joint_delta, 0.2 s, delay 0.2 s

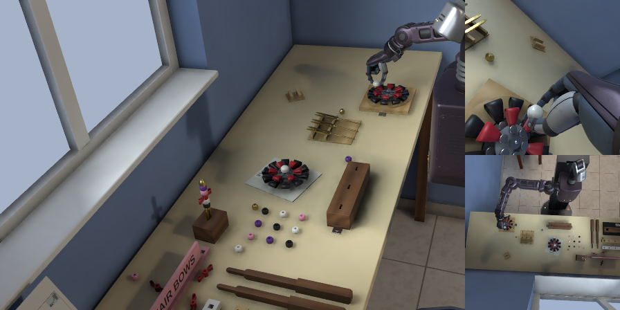R joints 78 99 -94 82 103 -37 -14, 378 -584 70, 1 -1 -100, 99 -16 1, 13, tips 13 20 105, 13 53 106, 5 37 58, -8 35 51, -18 33 47. Torso joints 624. Base. Camera -8 1183 1021, 40 -73 -55, -91 -40 -13

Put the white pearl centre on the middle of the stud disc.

R538563461552538485422487t500505499i500496499m500500501r500500500l500500500
